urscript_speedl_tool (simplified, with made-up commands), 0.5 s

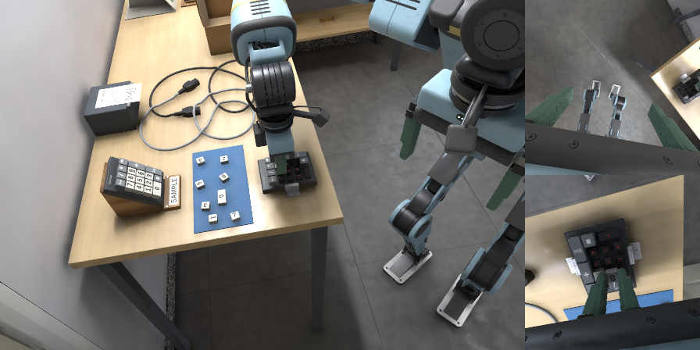R -24 609 532, 0 100 1, 13 1 -99, 16. L 198 392 309, 0 100 0, -68 0 73, 110. Base. Camera 663, -8 77 64, 99 10 0

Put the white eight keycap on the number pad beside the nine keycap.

right: speedl(in_tool([-0.004, -0.005, 0.021, 0.00, 0.00, 0.00]), a=5)
right: rq_move(254)
left: speedl(in_tool([0.000, 0.000, 0.000, 0.00, 0.00, 0.00]), a=5)
left: rq_move(0)
set_base([0.000, 0.000, 0.000])
